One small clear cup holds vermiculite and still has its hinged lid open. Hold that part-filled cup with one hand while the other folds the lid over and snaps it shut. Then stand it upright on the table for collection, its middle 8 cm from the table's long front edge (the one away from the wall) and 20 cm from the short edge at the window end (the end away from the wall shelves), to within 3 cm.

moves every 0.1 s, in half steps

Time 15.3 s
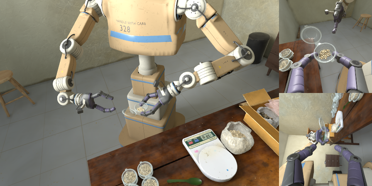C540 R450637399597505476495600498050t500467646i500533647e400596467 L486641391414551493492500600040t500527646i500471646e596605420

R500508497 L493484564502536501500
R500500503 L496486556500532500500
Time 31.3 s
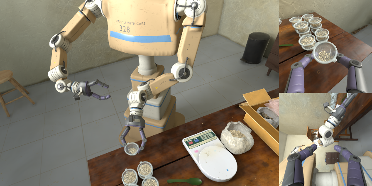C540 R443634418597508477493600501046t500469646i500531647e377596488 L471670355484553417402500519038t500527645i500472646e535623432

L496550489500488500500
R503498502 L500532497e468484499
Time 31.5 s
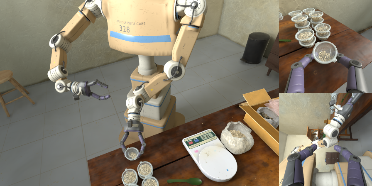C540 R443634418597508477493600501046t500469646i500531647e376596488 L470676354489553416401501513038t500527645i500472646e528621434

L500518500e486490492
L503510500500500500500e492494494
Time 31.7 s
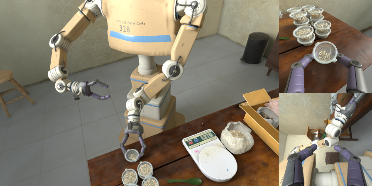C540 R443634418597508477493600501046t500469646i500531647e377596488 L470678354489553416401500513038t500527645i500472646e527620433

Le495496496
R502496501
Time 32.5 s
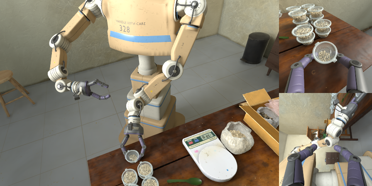C540 R443633418597508477493600501046t500469646i500531647e376596488 L470679353489553416401500513038t500527645i500472646e527620433

hold
R504496501 L504496501
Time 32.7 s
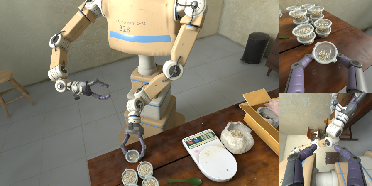C540 R443633418597508477492600501046t500469646i500531647e376596489 L471679353489553416401500513038t500527645i500472646e527620433

hold
hold
Lt500496499i500507498
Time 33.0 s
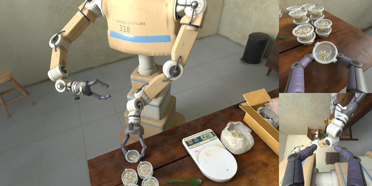C540 R443633418597508477493600501046t500469646i500531647e376596488 L471679353489553416401500513038t500527645i500472646e527621433

Lt500499500i500501500
Lt500502500i500498500
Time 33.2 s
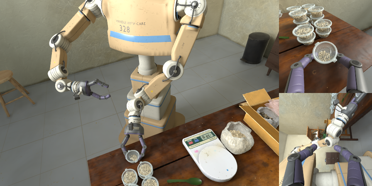C540 R443633418597508477493600501046t500469646i500531647e376596488 L471679353489553416401500513040t500527646i500471646e527621433

Lt500504500i500496500
Lt500512500i500490500
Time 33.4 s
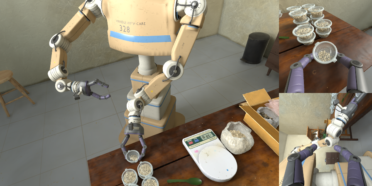C540 R443633418597508477493600501046t500469646i500531647e376596488 L471679353489553416401500513043t500529646i500469646e527621433

Lt500518500i500484500
Lt500514500i500488500
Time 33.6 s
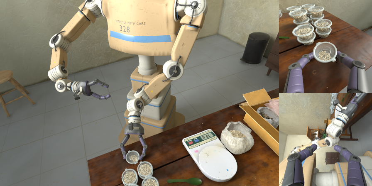C540 R443633418597508477493600501046t500469646i500531647e376596488 L471679353489553416401500513060t500539646i500462646e527621433

Lt500507500
hold
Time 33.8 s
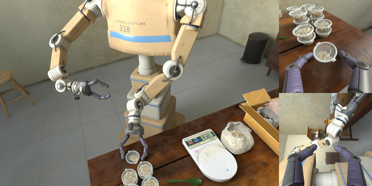C540 R443633418597508477493600501046t500469646i500531647e376596488 L471679353489553416401500513073t500545646i500456646e527621433

hold
L502496501e500496493
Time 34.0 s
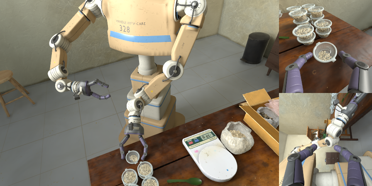C540 R443633418597508477493600501046t500469646i500531647e376596488 L471679353489553416401500513074t500546646i500456646e527621433

Le507494480
Le511490471
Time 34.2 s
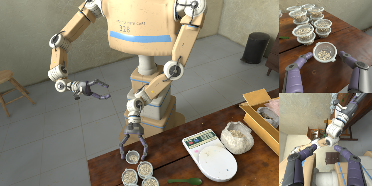C540 R443633418597508477493600501046t500469646i500531647e376596488 L470679353489553416401500513074t500546646i500455646e528620431

Le514488468
L502496501e512486467
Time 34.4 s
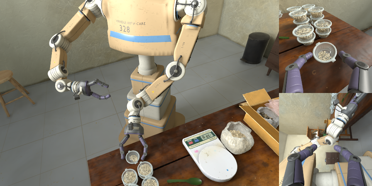C540 R443633418597508477493600501046t500469646i500531647e376596488 L471679353489553416401500513074t500546646i500455646e530619428

Le511484468
L503494510e513488472
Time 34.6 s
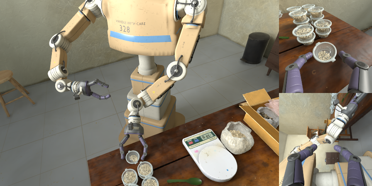C540 R443633418597508477493600501046t500469646i500531647e376596489 L471679353489553416401500513074t500546646i500455646e531617424

L506490522e516494482
L507480535
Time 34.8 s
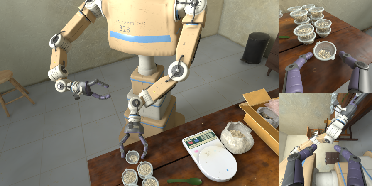C540 R443633418597508477493600501046t500469646i500531647e376596489 L471678355489553416401501513074t500546646i500455646e533617422

L505470544
L507460548
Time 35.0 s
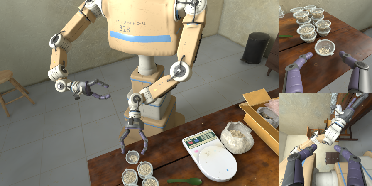C540 R443633418597508477493600501046t500469646i500531647e376596489 L471676359489553416401500513074t500546646i500455646e536617421

L507452548
L507446545
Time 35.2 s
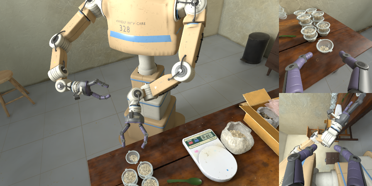C540 R443633418597508477493600501046t500469646i500531647e376596488 L472672364489553416401500513074t500546646i500455646e538616419

L507442545
L506446539
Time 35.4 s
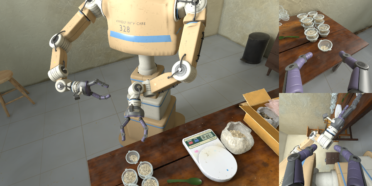C540 R443633418597508477493600501046t500469646i500531647e376596488 L473667369489553416401500513074t500546646i500455646e537612415

L503450532
L502458524
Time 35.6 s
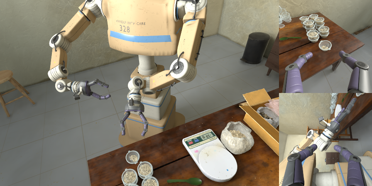C540 R443633418597508477493600501046t500469646i500531647e376596488 L473660373489553416401500513074t500546646i500455646e534607411

L501468518
L502480511
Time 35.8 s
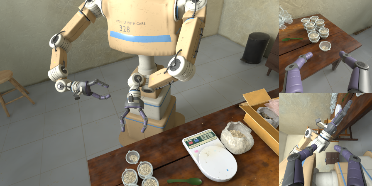C540 R443633418597508477493600501046t500469646i500531647e376596488 L474657375489553416401500513074t500546646i500455646e532603409

hold
L503494502
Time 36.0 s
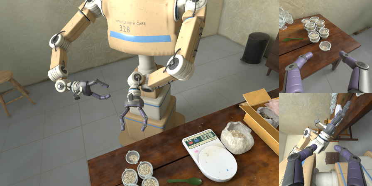C540 R443633418597508477493600501046t500469646i500531647e376596488 L474657376489553416401500513074t500546646i500455646e531602408

hold
hold
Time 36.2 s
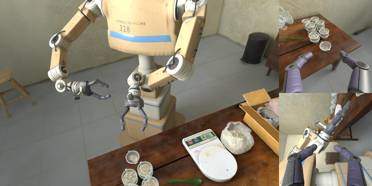C540 R443633418597508477493600501046t500469646i500531647e376596488 L474656376489553416401500513074t500546646i500455646e531602408

hold
hold
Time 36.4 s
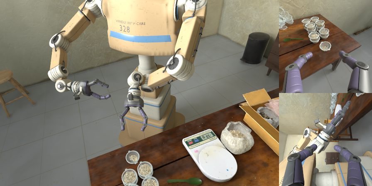C540 R443633418597508477493600501046t500469646i500531647e376596489 L474656376489553416401501513074t500546646i500455646e531602408

hold
hold
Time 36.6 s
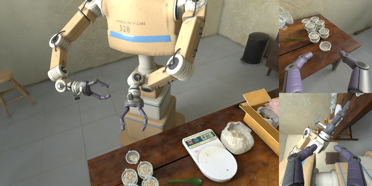C540 R443633418597508477493600501046t500469646i500531647e376596489 L474656376489553416401501513074t500546646i500455646e531602408

hold
hold
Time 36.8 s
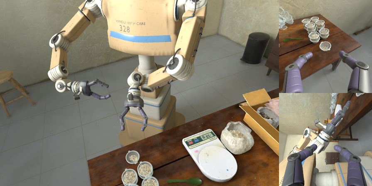C540 R443633418597508477493600501046t500469646i500531647e376596489 L474656376489553416401501513074t500546646i500455646e531602408

done
